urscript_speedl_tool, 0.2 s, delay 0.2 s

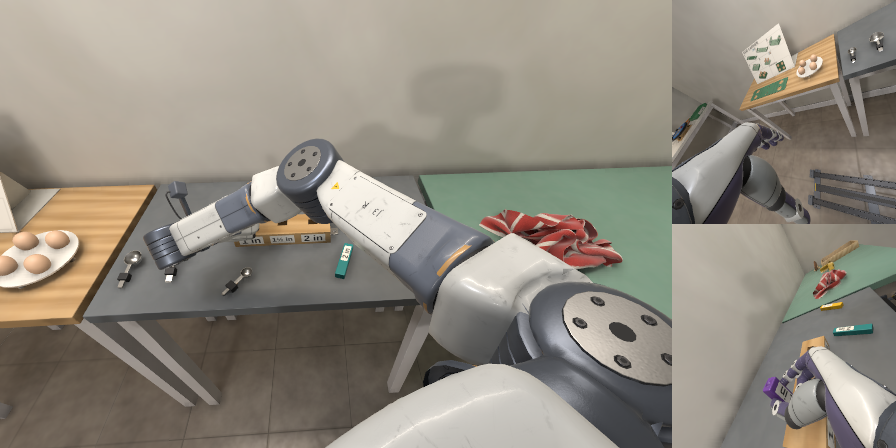R -214 476 548, -6 37 93, 100 6 4, 9, tips 16 29 124, 15 63 125, 7 45 63, -11 42 56, -22 42 51. L -587 330 -161, 0 100 0, 60 0 -80, 96, tips 15 12 123, 21 -106 124, 4 -106 125, -13 -107 122, -28 -104 102. Base. Head -37 45. Camera 586, 0 71 71, 100 0 0

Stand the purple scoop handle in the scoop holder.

speedl(in_tool([-0.021, -0.009, -0.005, -0.03, 0.12, -0.09]), a=5) # right
rq_move(255) # right
set_thumb([0.000, 0.000, 0.000]) # right
set_index([0.000, 0.000, 0.000]) # right
set_middle([0.000, 0.000, 0.000]) # right
set_ring([0.000, 0.000, 0.000]) # right
set_little([0.000, 0.000, 0.000]) # right
speedl(in_tool([0.000, 0.000, 0.000, 0.00, 0.00, 0.00]), a=5) # left
rq_move(0) # left
set_thumb([0.000, 0.000, 0.000]) # left
set_index([0.000, 0.000, 0.000]) # left
set_middle([0.000, 0.000, 0.000]) # left
set_ring([0.000, 0.000, 0.000]) # left
set_little([0.000, 0.000, 0.000]) # left
set_base([0.000, 0.000, 0.00])
set_head([0.00, 0.00])
